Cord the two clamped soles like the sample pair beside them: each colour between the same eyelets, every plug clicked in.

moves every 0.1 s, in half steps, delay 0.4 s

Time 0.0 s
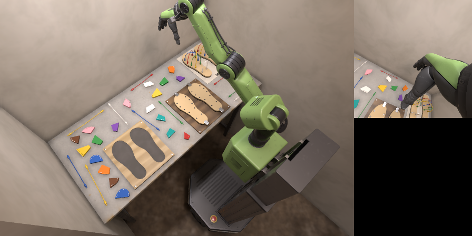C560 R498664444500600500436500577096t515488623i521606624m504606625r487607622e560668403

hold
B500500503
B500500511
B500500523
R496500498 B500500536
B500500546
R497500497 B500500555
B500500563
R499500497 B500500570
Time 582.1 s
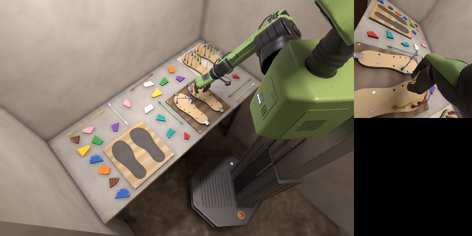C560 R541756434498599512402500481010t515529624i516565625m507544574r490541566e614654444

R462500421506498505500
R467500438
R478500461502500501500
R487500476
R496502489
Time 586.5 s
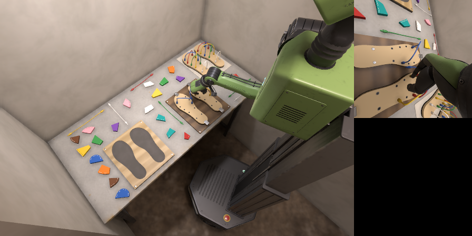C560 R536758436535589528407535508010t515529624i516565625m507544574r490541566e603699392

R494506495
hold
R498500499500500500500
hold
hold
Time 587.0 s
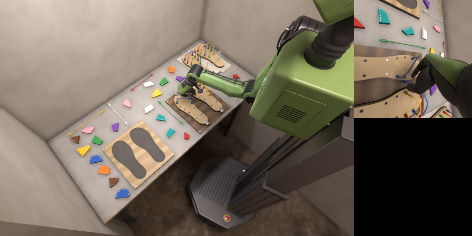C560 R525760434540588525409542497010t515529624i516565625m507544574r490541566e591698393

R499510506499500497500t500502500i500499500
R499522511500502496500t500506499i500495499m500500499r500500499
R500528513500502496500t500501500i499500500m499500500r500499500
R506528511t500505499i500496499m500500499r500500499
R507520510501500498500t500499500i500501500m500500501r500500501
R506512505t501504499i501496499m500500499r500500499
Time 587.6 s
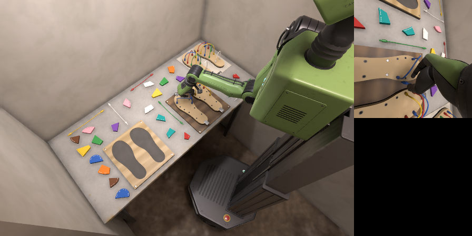C560 R525762435541588525410543497009t515530624i516564625m507544574r490541566e590697394

R504506502t501507498i501493498m500500497r500500497
Rr500500497
Rt499495501i499504501m500500502r500500502
Rt499493502i499504502
Ri499502502
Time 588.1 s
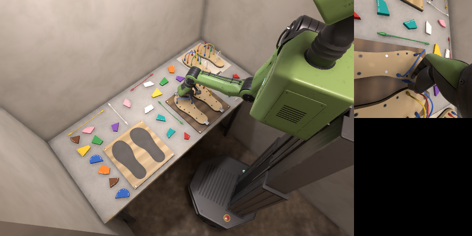C560 R526767437543587525411545497003t515534623i516561624m506544573r490540565e589697396

Ri500498501
Ri500496500
Ri500495500
Ri500495500
Ri500495500
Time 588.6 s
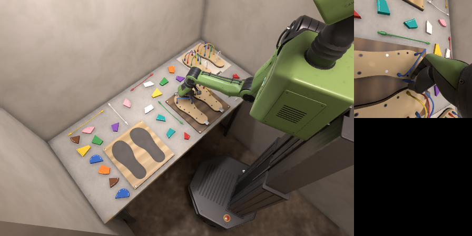C560 R526767437543587525411545497005t515532624i516560625m506544574r490540566e589697396

Rt500501500i500496500
Rt501506499i501495498m500500499r500500499
Rt500503500i500496499m499500500r500500499
Rt500505500i501495499m499500500r499500500
Ri501497499r500500501
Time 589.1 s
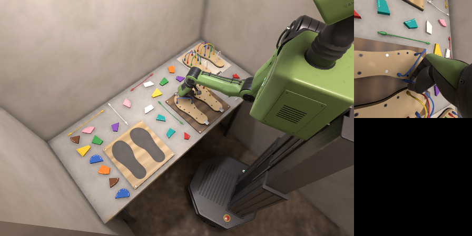C560 R526767437543587525411545497002t515531624i516554626m506544574r490540566e589697396

Rt500505500i501496499m501500500
Rt500506499
Rt500507500
Rt500508499
Rt500508499
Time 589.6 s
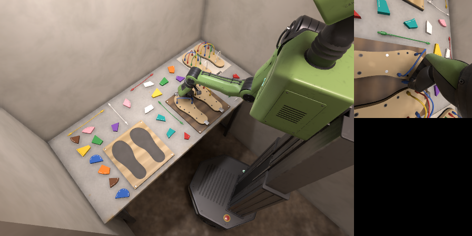C560 R526767437543587525411545497000t515535625i517549625m505544574r490540566e589697396

Rt501509499i500499500
Rt501508497i501495498r500500499
Rt501512495i501490496m500500497r500500497
Rt502514495i502487495
Rm500500497r500500497
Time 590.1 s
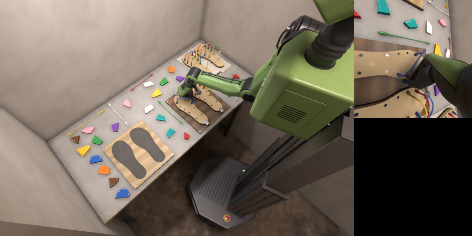C560 R526767437543587525411545497000t514538626i517550625m507544574r490540567e589697396

Rm500500497r500500497
Rm500500497r500500497
Rm500500497r500500497
Rm500500497r500500497
Rm500500497
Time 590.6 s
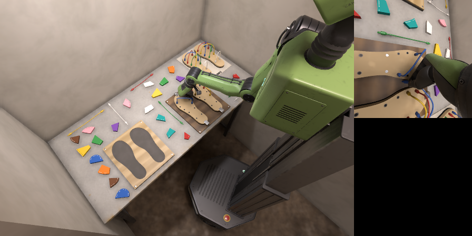C560 R526767437543587525411545497000t515538625i518548625m507544571r490540563e589697396

Rt501515495r500501498
Rt501510497i500494498m500500501r500500501
Rt500501498i498504500m500500505r500500505
Rt500495499i498512501m500499507r500499506
Rt500494499i497514501m500500506r500500506
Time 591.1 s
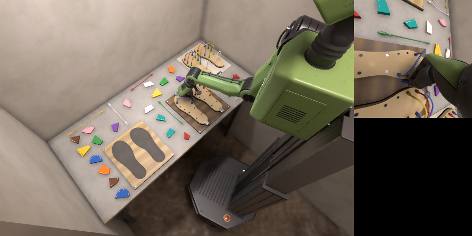C560 R526767437543587525411545497000t515538626i519548625m507544566r490540559e589697396

Ri498511500m500500504
Rt500497500i499505500
hold
hold
hold
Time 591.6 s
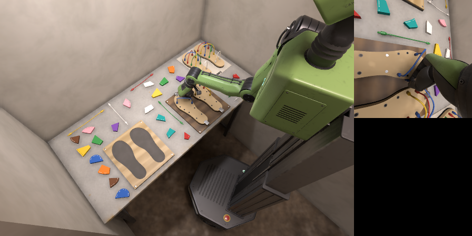C560 R526767437543587525411545497002t515534624i516558626m507543573r490540565e589697396

R501502503
R500502504t500504500i500495500
R500502504500500500500t500505500i501495500
Rt500505500i501495500
Rt500505500i501494500
Rt500504500i500495500
Rt500505500i500495499
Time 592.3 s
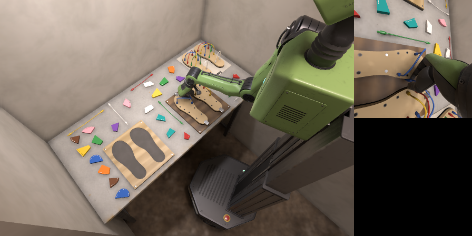C560 R526768438543586525411545498000t515535624i516558626m507543574r490540566e589697396

Rt500502500
Rt500506498i501492498m500500499r500500499
Rt500505498i501494498m500500497r500500497
Ri501494498
Rt500504499i500497499m500500497r500500497
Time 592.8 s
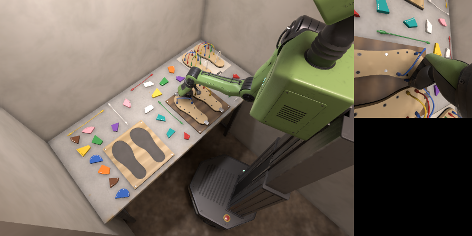C560 R526768438543586525411545498000t515540625i516552626m507543574r490540566e589697396

Rt501504499i500500501m500500499r500500499
Rm500500501r500500501
Rt501507498i501496499
Rt501507498i501494498m500500499r500501500
Rr500501498
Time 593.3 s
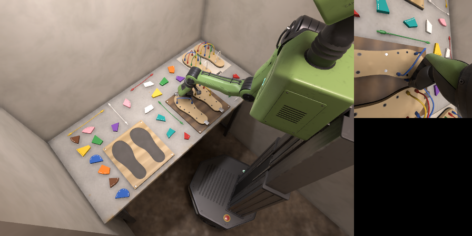C560 R526768438543586525411545498000t515539625i517550625m507543571r490540562e589697396

Rt500505498i501495498m500500497
Rr500500498
Rt500504499i500496499
Rt500498500i499502500m500500502r500499501
Rt500491500i499509500m500500504r500499504
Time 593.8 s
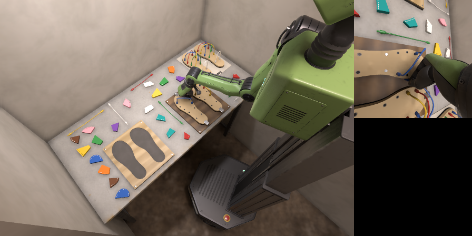C560 R526768438543586525411545498000t515541624i517552626m507544570r490541562e589697396

Rt500488500i499513500m499500505r500499505
Ri499511500
Rt500495500i499508500
Ri499506500
Ri499506500
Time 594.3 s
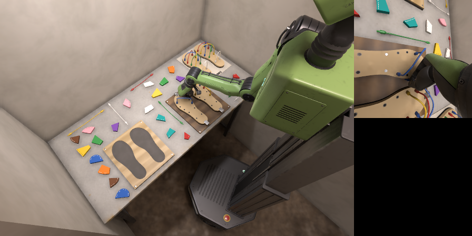C560 R526768438543586525411545498001t515534624i516557626m507543572r490540564e589697396

Ri498506500
Ri498506501
hold
hold
Ri498506502
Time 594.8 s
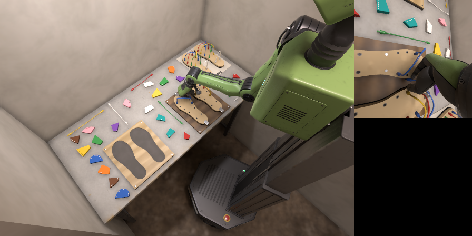C560 R526767438543586525411545498009t515529624i516562624m506544574r490540566e589697396

R498498499
R493488497
R487474494t500501500i499506501
R482456492497500501500i500501500
R482442492i500498499
